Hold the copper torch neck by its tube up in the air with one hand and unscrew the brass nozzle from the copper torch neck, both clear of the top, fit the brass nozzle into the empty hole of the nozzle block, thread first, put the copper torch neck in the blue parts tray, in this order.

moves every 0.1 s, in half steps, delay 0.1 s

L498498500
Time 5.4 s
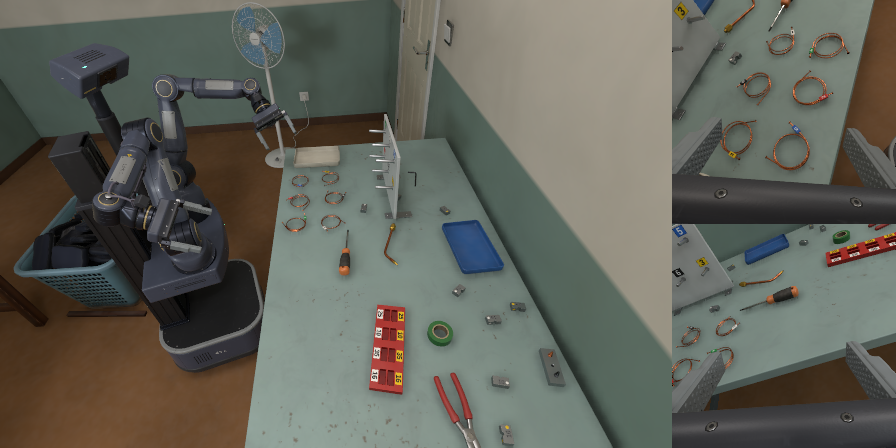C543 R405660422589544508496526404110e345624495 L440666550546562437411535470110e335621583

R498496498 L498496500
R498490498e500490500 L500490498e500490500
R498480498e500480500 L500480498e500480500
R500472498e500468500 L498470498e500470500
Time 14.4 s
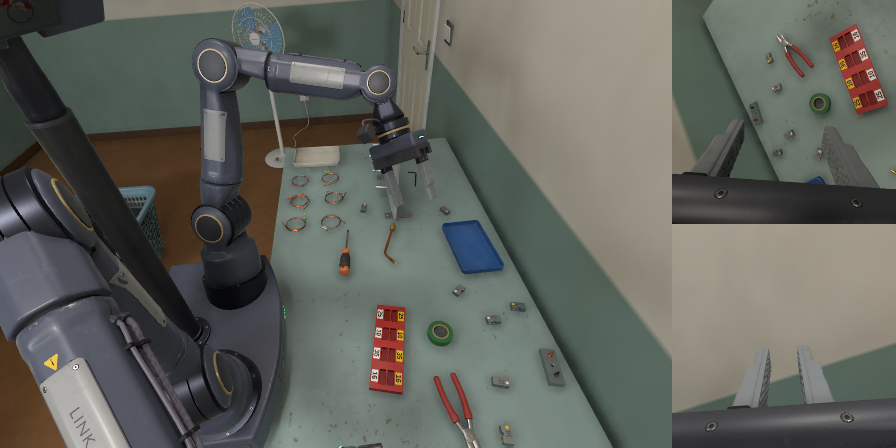C543 R534585263599490509512533406024e426553304 L535616388529582450437556554070e442558432

R579516572524492496500 L496522523524526486500
R572524579525492502500 L496520523522526486500
R561528587523492506500 L496520523524528486500
R552532593524490510500 L496520523524528486500
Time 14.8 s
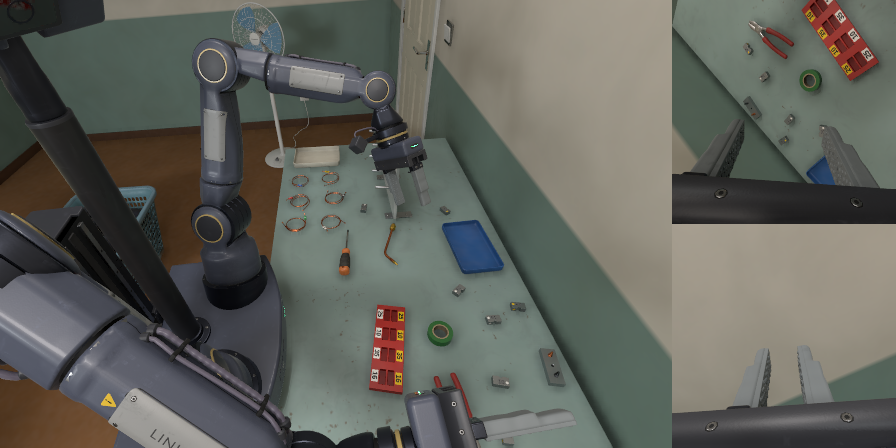C543 R551589278598487512517548414024e431555290 L535621393529586459456550574070e442558432

R543534598523488514500 L496522523524528488500
R535536601521486515500 L496520523523528490500
R526534605521484517500 L496520523523530490500
R516534607519482519500 L496522523523530490500
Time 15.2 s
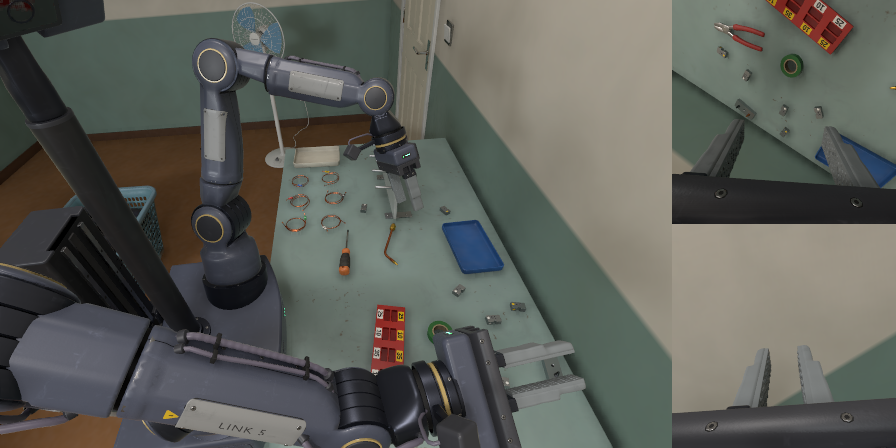C543 R560596298598494519518563424024e438558279 L534625398529590468477539589070e442558432

R507532612517480519500 L496522523525530492500
R499532614516478520500 L496520523525530492500
R490534611514478522500 L496520523523530492500
R484536610512476524500e544518474 L496520523523532494500
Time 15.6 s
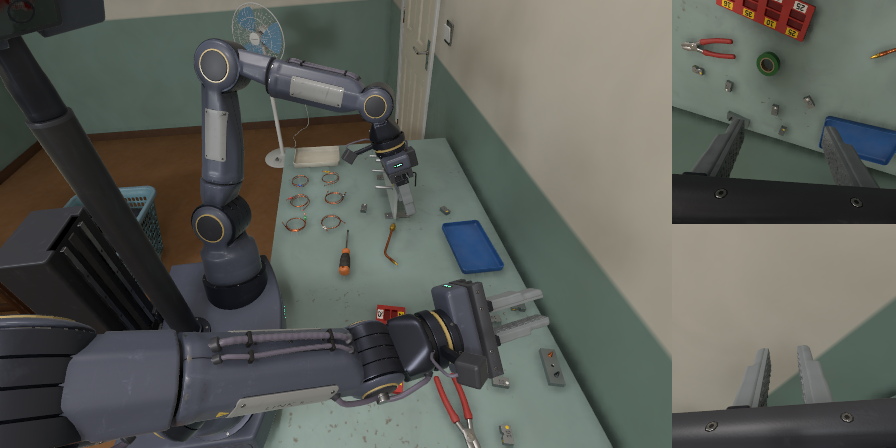C543 R562603321594505532518574436024e447561273 L534630402528593477500524597070e443558432

R478542597509476527500e541516479 L496520523524532496500
R474550584503478530500e536512488 L496520523524532496500
R466556563497478529500e521508494 L496520523522530496500
R461558545493478530500e512504500 L494520523522530496500
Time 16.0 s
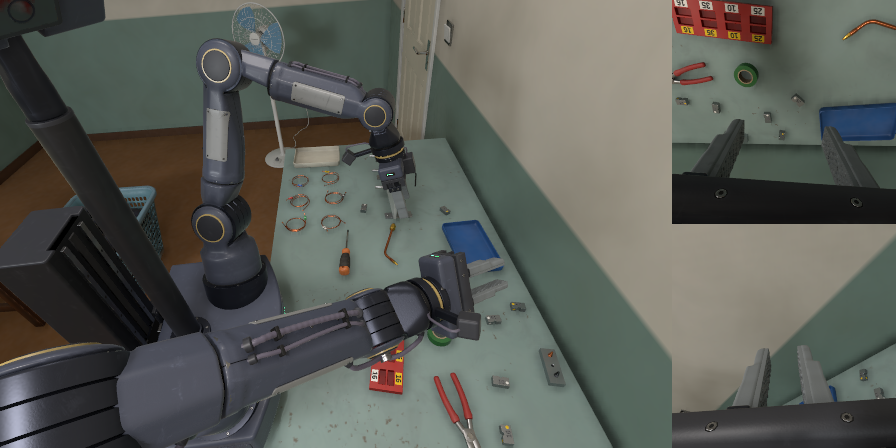C543 R557613341585521547512580442024e454563270 L534635407527595487523507597070e444559432

R459560531491480530500 L494520523522530498500
R461556523489482528500 L496520523522532500500
R468544516492486522500 L498520523522532500500
R477530510499494518500 L496520523524532500500
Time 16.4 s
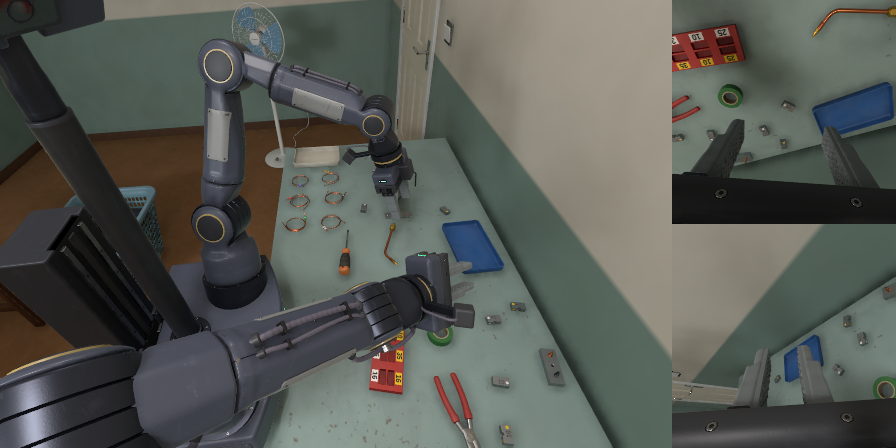C543 R550625347572541556505578438024e455564269 L533639412526596496545492589070e445559432

R487516506528516534500 L496518523522532500500
R494504503557536551500 L496518523523532502500
R498498500574548563500 L496520525523532504500
R498498498576550564500 L496520523523532504500
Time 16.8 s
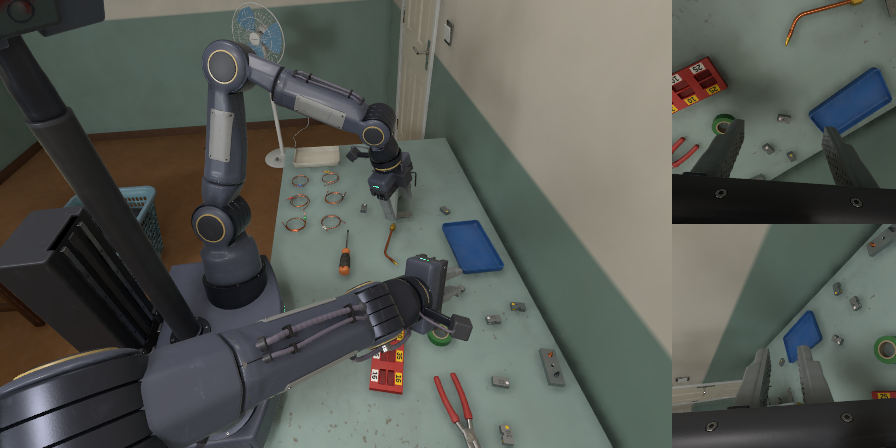C543 R548628348568545558474589462024e456565269 L533644417525597506564479574070e447559432

R498498500575550562500 L496520523521532507500
R498498500576550564500 L496520523521532507500
R498498500576550564500 L496520523521530507500
R496498501575550562500 L496518523522530508500
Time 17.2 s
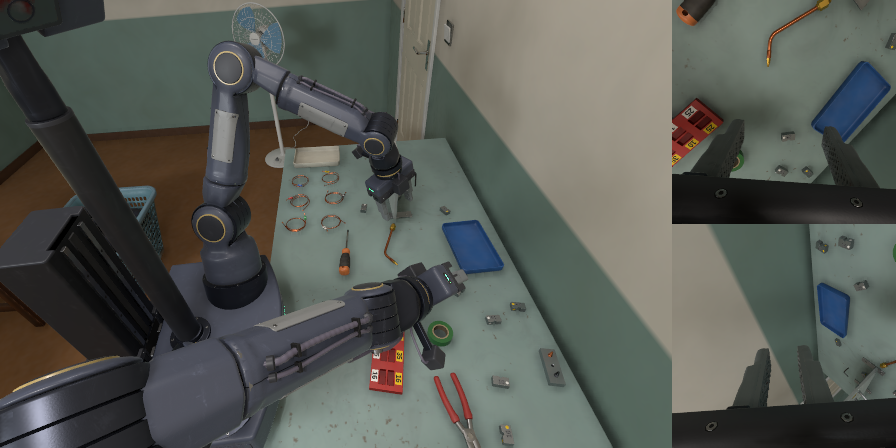C543 R548628348568545558432569525024e456565268 L532648422523596515580472553070e450560432

R496498501576552564500 L494518523522532510500
R498498498574550563500 L496518523522532510500
R498496500576550564500 L496520523522530510500
R498500498575550562500 L495520521522530510500
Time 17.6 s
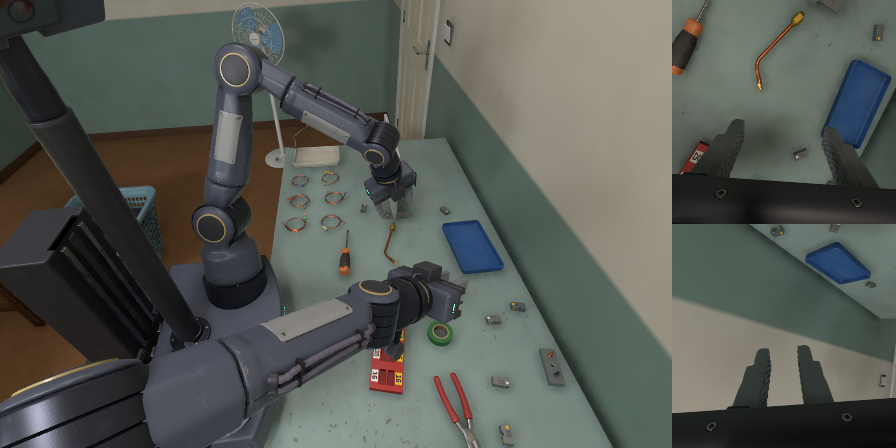C543 R548628348569545557433508574024e456565268 L532652427521595525592472529070e453561431

R498498500578550564500e511516480 L496518523520530513500
R498500498575550562500 L496516523520528513500
R498498500575550562500 L496518523521528515500
R498498500574548563500 L493518521521530515500
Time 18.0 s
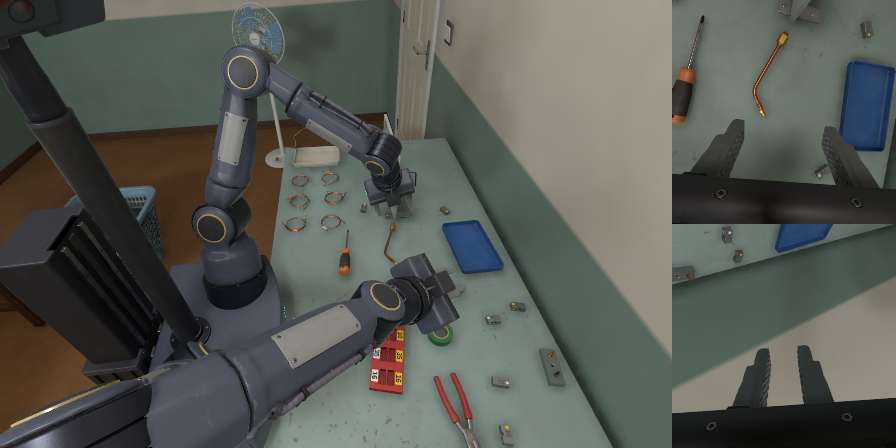C543 R548628348569545557475441577024e459569262 L531656431519592535598479504070e457562430

R498498500575548562500e523532466 L494518523521530515500
R498498500575550562500 L496518523521530515500
R500500498576552564500e531548456 L497518521523528514500
R498498500576550564500 L497516519520526513500
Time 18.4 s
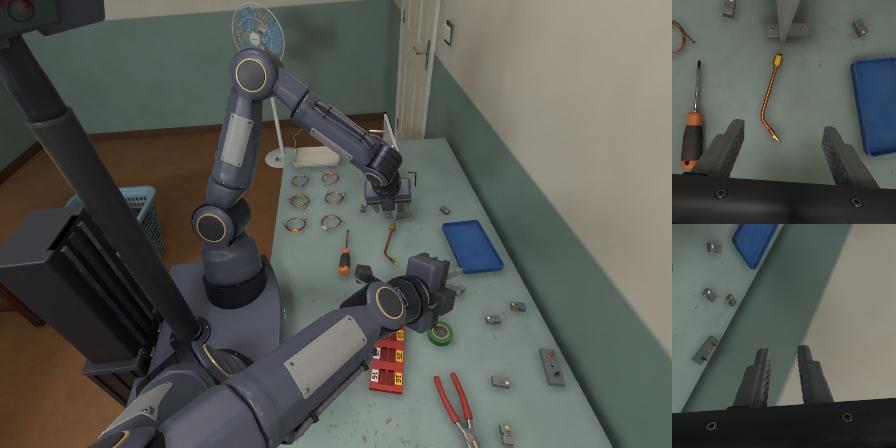C543 R548628348568546557532411532024e463576255 L531660436517588545598491480070e461563429

R496498501575550562500 L497512517516522509500
R498498500571546559500e524542472 L498506513509514507500
R498498502547530537500 L497502507505508503500
L498500502502502502500
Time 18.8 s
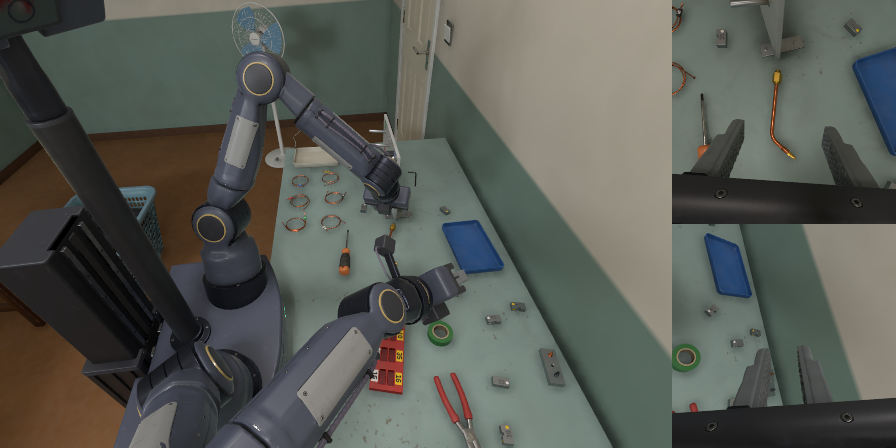C543 R548628348568546557569433472024e467584250 L531663439518584551594500467070e462564429

R496498501502502502500
hold
R498498500
hold
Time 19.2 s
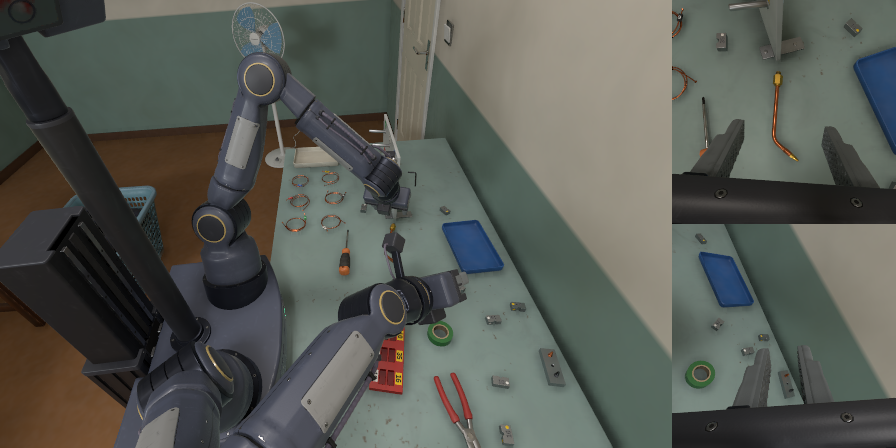C543 R548628348568546557570436468024e467584250 L531663439518584551594500467070e462564429

hold
R496498501 L496498501
hold
R496496501 L496498501
hold
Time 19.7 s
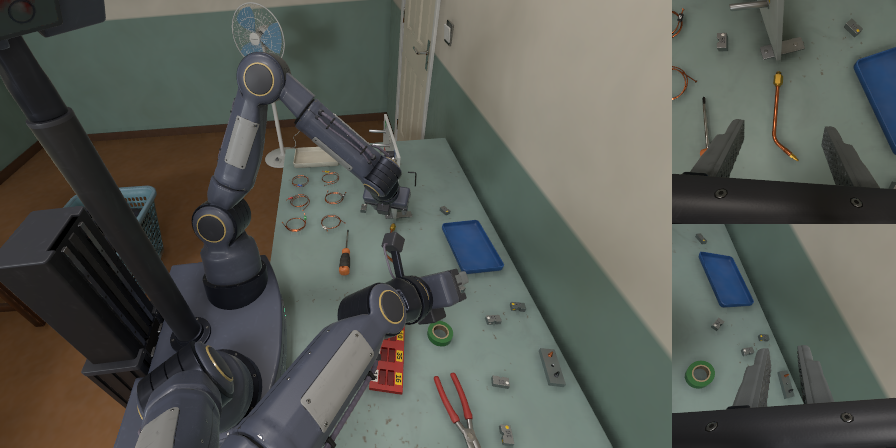C543 R548628348568546557570435469024e467584250 L531663439518584551594500467070e462564429

hold
hold
R498500500531520525500 L497522505500500500460
R498500500561540550500e521534480 L498546511
R498500500573548561500 L498570514
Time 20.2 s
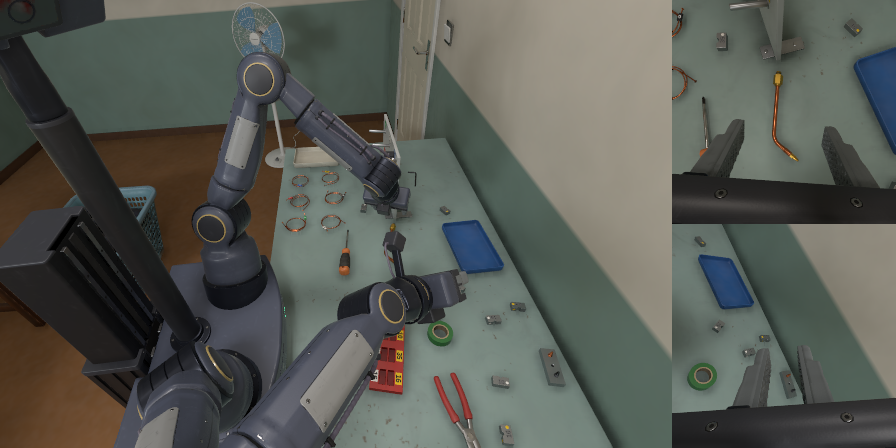C543 R548628348568546557573450454024e469587248 L530666440518584552594501467070e465566428

R498498500574548563500 L499584516500500498500
R498498500574550563500e523542482 L497594519
R498498500575550562500 L497596519
R496498501578550564500 L495596521
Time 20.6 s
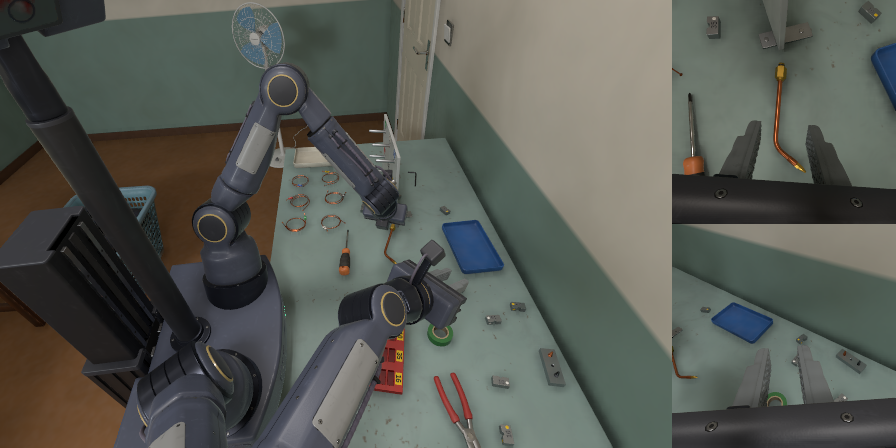C543 R548628348568546557557516419024e473595244 L530684443518584552594500467030e477573427

R498498500576550564500 L497590519
R496498501576550564500 L496580515
R498500502576550564500e525542492 L498562513
R498498500575550562500 L497542509
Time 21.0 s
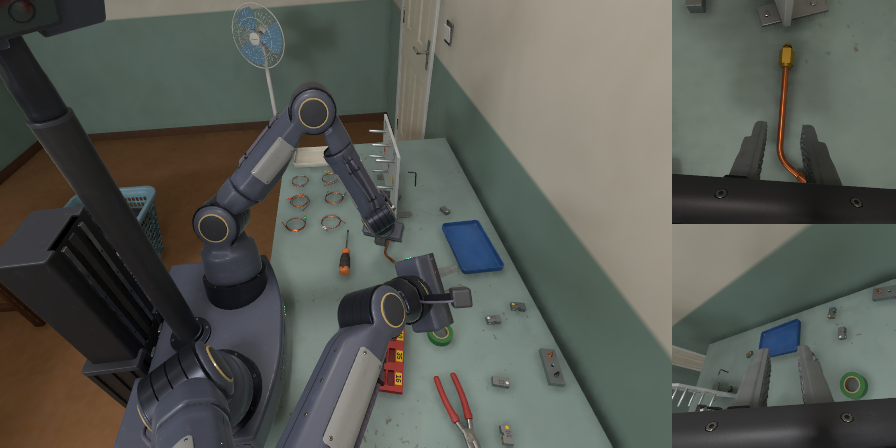C543 R548628348568545558508574433024e477603242 L530702447518584551594500467030e487583426

R498498500571548559500 L499530506
R496498501545530537500 L500522502
L498520502
L498512502
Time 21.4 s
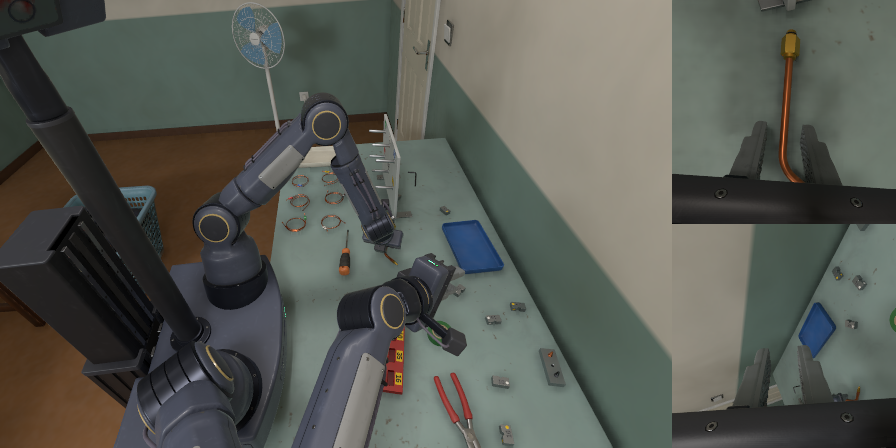C543 R547628348568545557465589471024e480608241 L530708448518584552594500467030e491587425

hold
R498498500500500500500
L498498500500500500470
hold
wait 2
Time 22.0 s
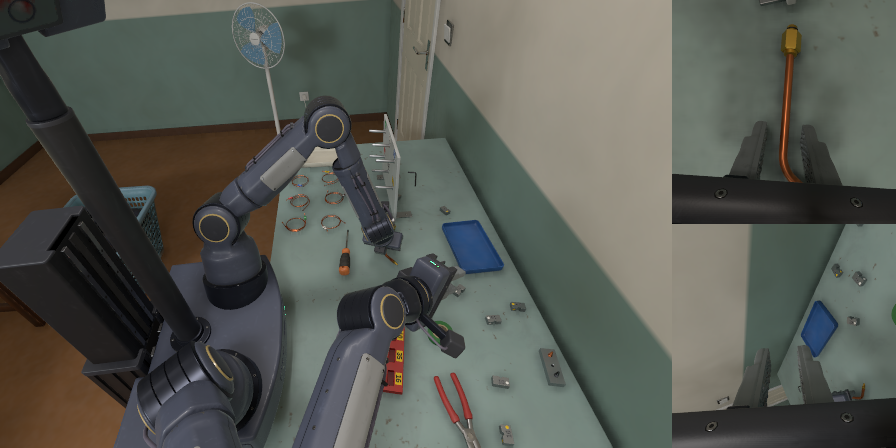C543 R548628348568545557465589471024e480608241 L530709448518584552594500467030e491588425

hold
hold
hold
hold
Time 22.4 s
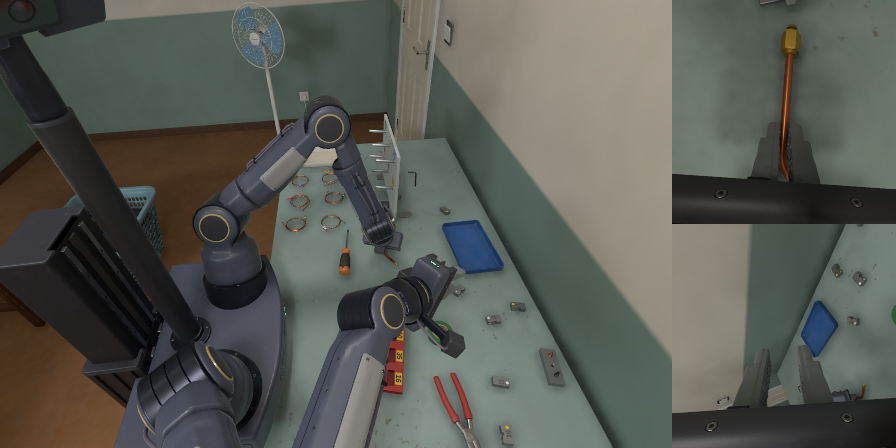C543 R548628348568545557465589471024e480608241 L530709448518584552594500467007e491588425

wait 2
L498476500
L498450498
L501424494498502498500
L508410486497506496500
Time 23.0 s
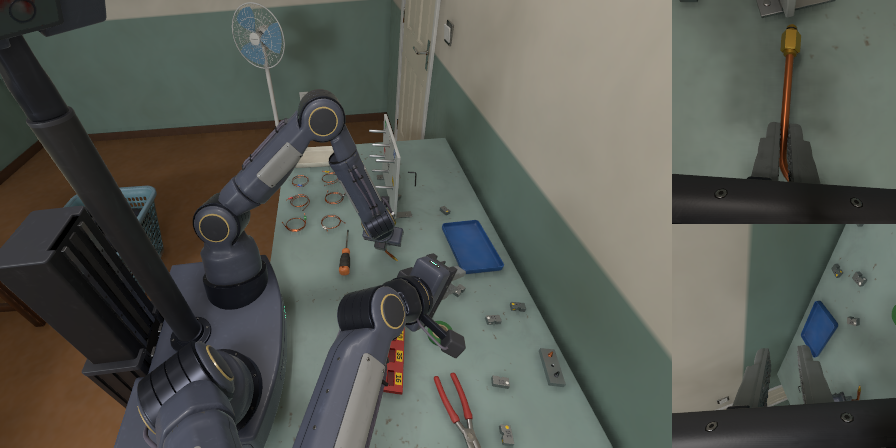C543 R548628348568545557465589471024e480608241 L531701448519584551594499466007e486581426

L523414466493516495500
L533430444491526493500
L539444432488532492500
L541452430488534490500
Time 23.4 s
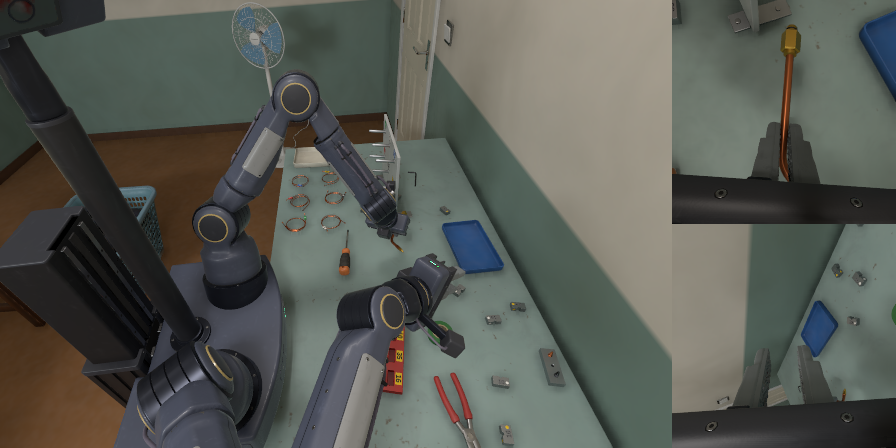C543 R548628348568545557465589471024e480608241 L537686438530586542587493452007e475572428

L541456430488534488500
L541456428486534490500
L541454428486532490500
L541454428486532490500
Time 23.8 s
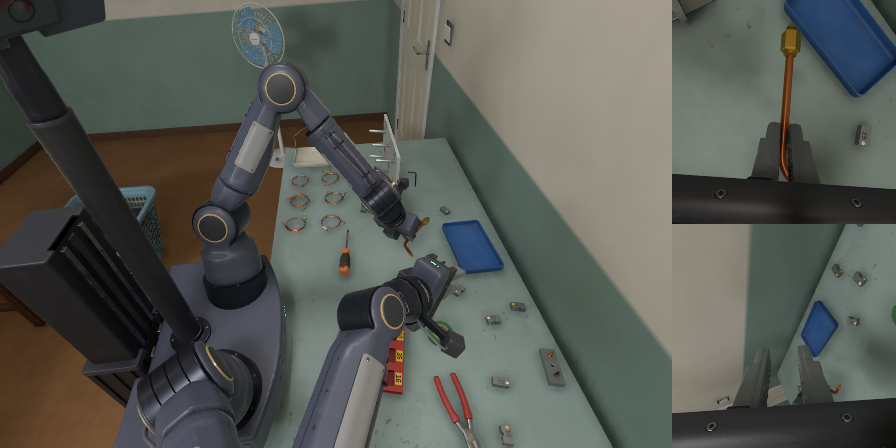C543 R548628348568545557465589471024e480608241 L546676422544586524572482433007e470569429

L539454429488532490500
L540454426488534488500
L539454429486534488500
L537454431486534490500
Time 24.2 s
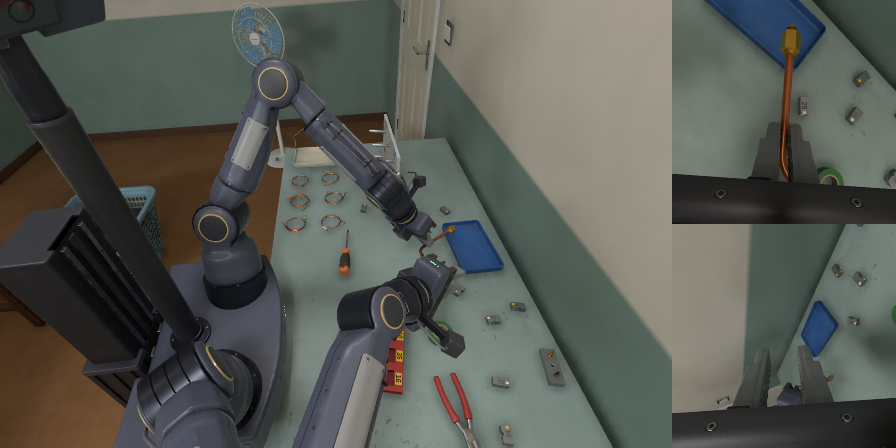C543 R548628348568545557465589471024e480608241 L554667407554584505553470420007e468568432

L537452429486534490500
L536452427486534490500
L537452429488532490500
L535454429488532490500
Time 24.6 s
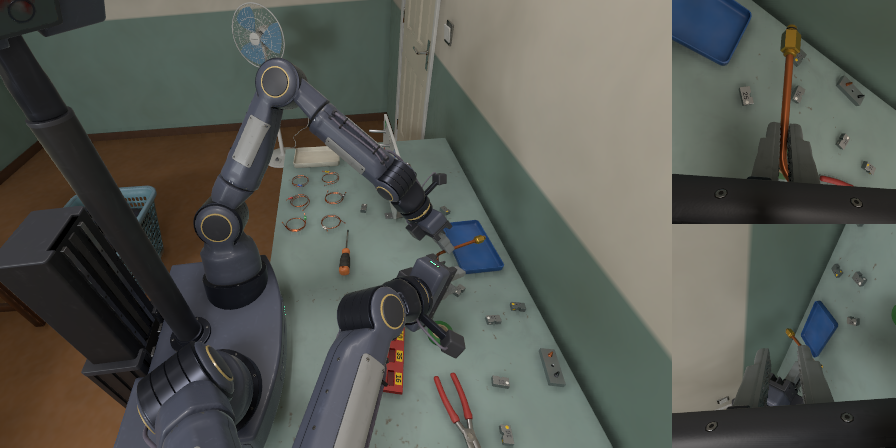C543 R548628348568545557465589471024e480608241 L563658392558580483530460413007e470572437

L534454427486532490500
L534452427486534488500
L535452429486534488500
L532452428486534488500
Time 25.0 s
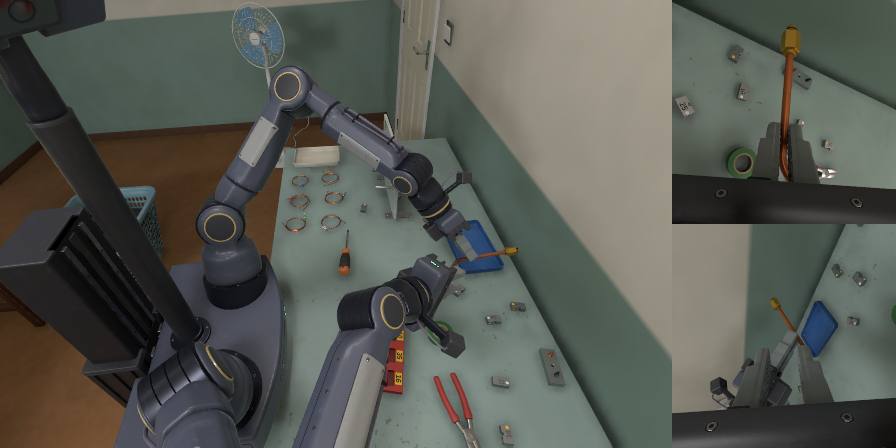C543 R548628348568545557465589471024e480608241 L570648377557573462506451413007e477580443

L527452431488530490500
L516456438490526491500
L495460448493518495500
L477466457495508497500
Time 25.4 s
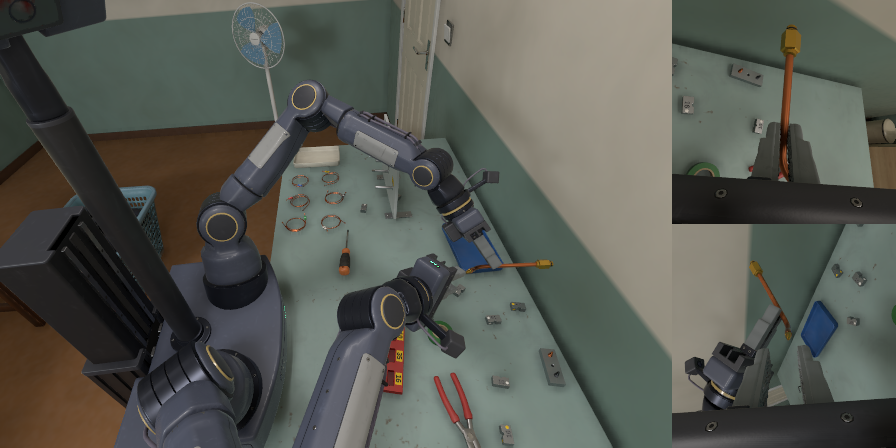C543 R548628348568545557465589471024e480608241 L574640364552567447487445418007e483588444

L466472467
L469478475
L481488485
hold
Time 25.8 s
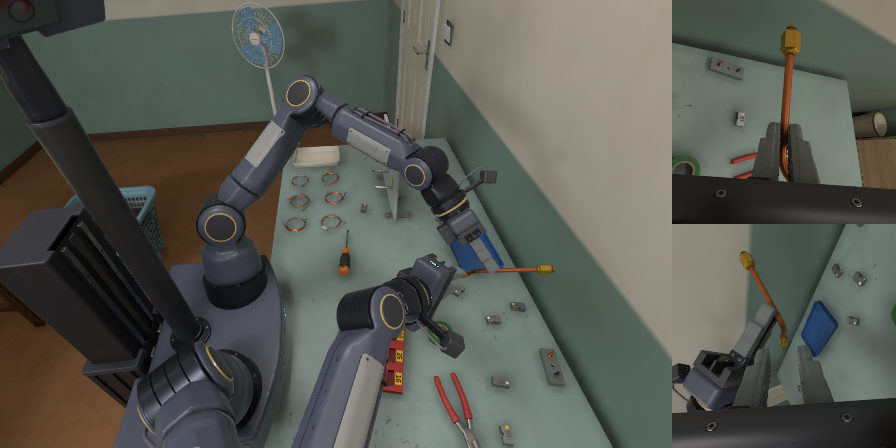C543 R547628348568545557465589471024e480608241 L569635358552566446487444418007e481583442

hold
L496498503
R498498500500500500492 L496496501
L491492497500502498500
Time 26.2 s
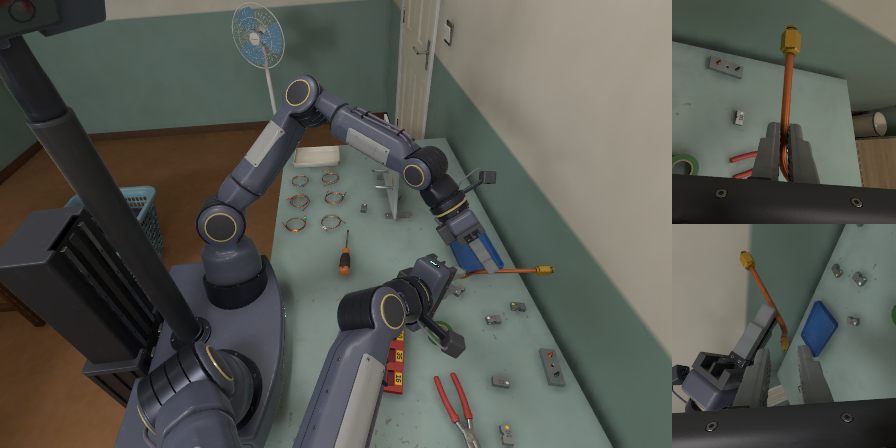C543 R548628348568545557465589471024e480608241 L568635358552566446487444418007e480583442

L486488492
L482486489500500498500
L480486487
L482486489
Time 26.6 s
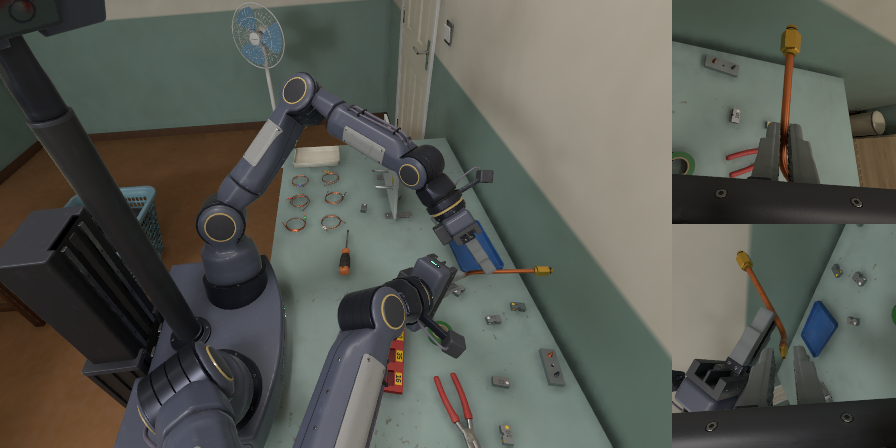C543 R548628348568545557465589471016e480608241 L565633356552566446486444418007e479581441

R496500503 L484488491
L489492494
hold
R498498500
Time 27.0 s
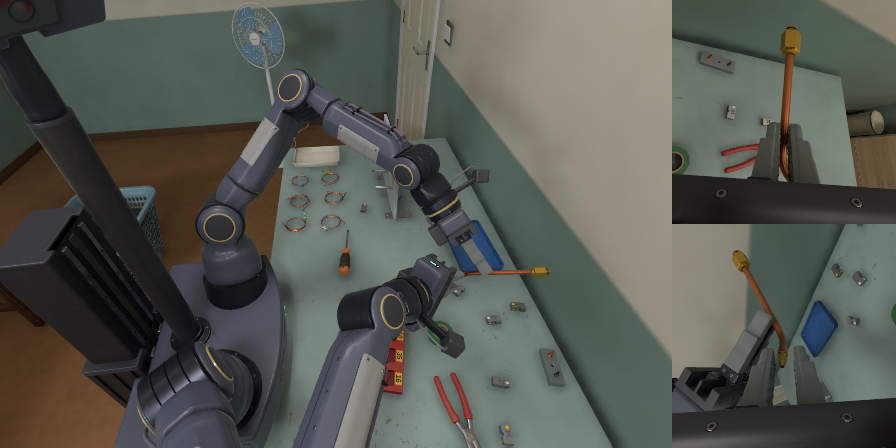C543 R548628348568545557465589471016e480608241 L564632354552566446486444418007e477579440

R498498500500500500484
hold
hold
hold
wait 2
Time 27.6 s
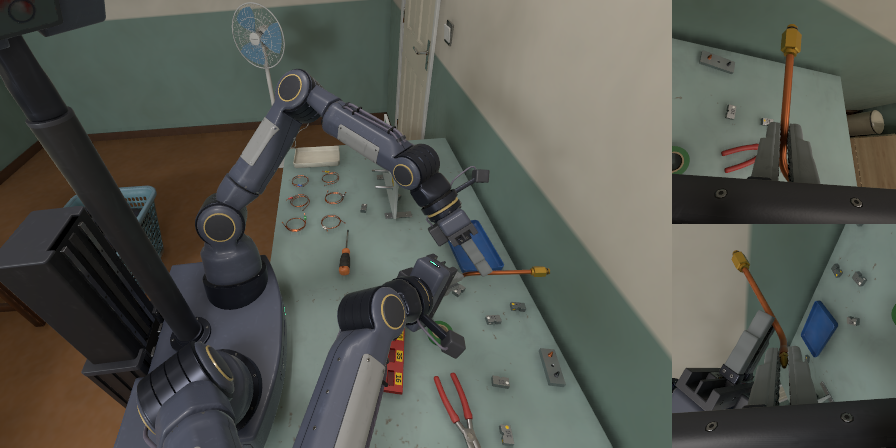C543 R548628348568545557465589471007e480608241 L564632354552566446486444418007e478579440

R496498501495496495500
R496498503469480475500e496490503
R496498503441462451500
R496498503427452439500
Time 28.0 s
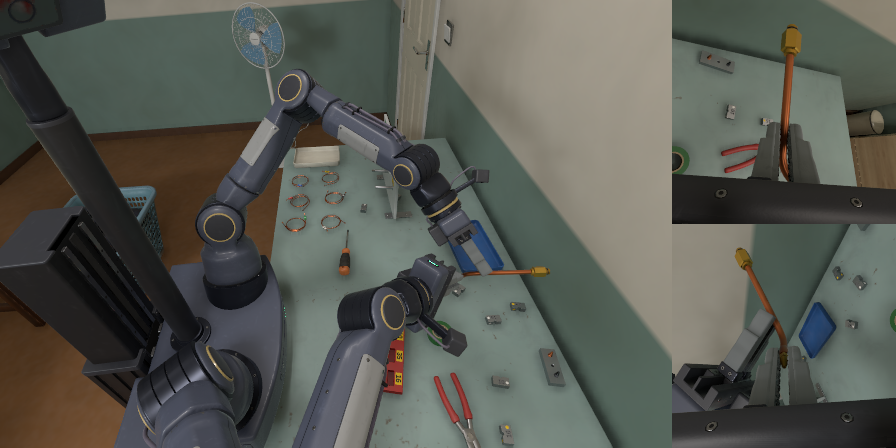C543 R548628348568545557479587456007e479605242 L564632354552566446486444418007e477580440

R496500501426450437500
R496500501424450436500
R498500500422450436500e484464511
R496498501422450436500
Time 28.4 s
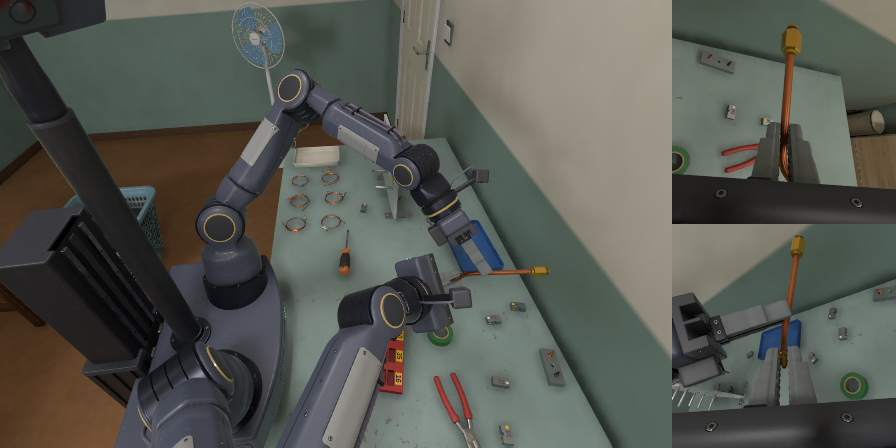C543 R548628348568545557535548420007e474597244 L564632354552566446486445418007e477579440

R498500500425450438500
R496500501425450438500
R496500501425450438500e483464517
R496500501424450436500
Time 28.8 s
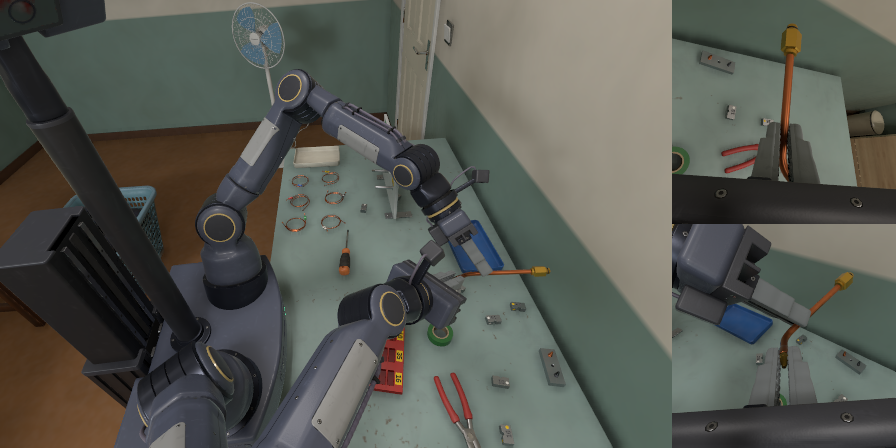C543 R548628348568545557570481431007e470589247 L564632354552566446486444418007e478579440

R498500500422450436500 L498498502
R498500500422450436500e480462526
R498498500422450436500
R498498500422450436500
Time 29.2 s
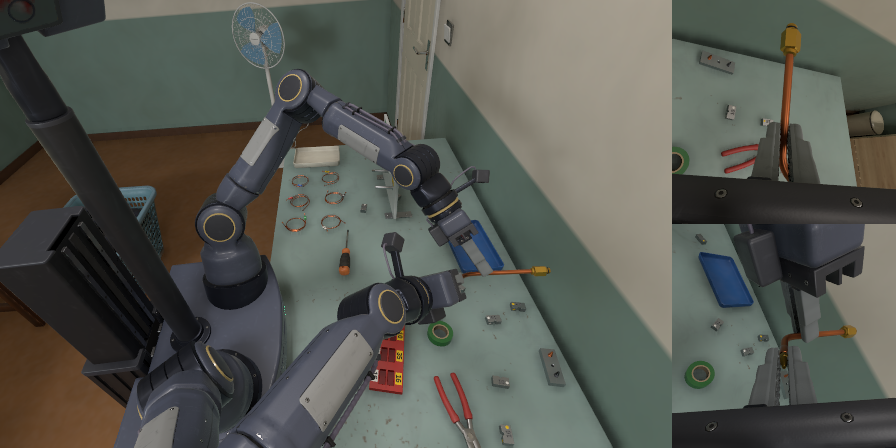C543 R548628348568545557563424485007e465581252 L564632354552566446486444418007e478580440

R496498501424450436500e481462530
R496500503425450438500e483466529
R498500500422450436500
R498498500422450436500
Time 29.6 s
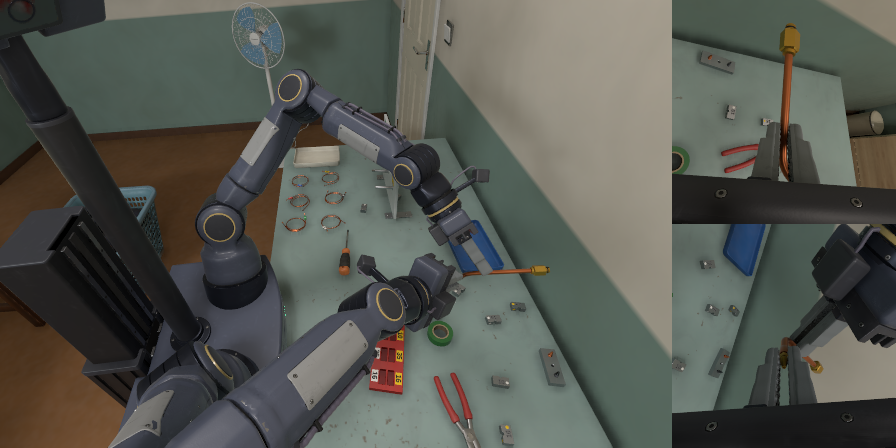C543 R548628348568545557518414547007e461573258 L564632354552566446486444418007e478580440

R496498501425450438500
R496498503424450436500
R496500503426452437500
R498500500425450438500
